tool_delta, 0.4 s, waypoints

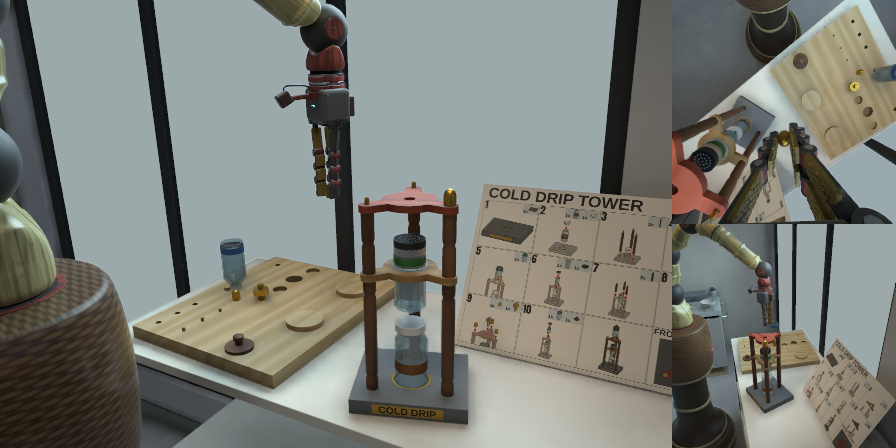R -20 243 1040, 0 100 1, -39 -1 92, 17. Base. Camera 1403, -1 29 96, 100 4 0

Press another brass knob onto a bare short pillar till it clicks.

R503389454501500500491 B500500500
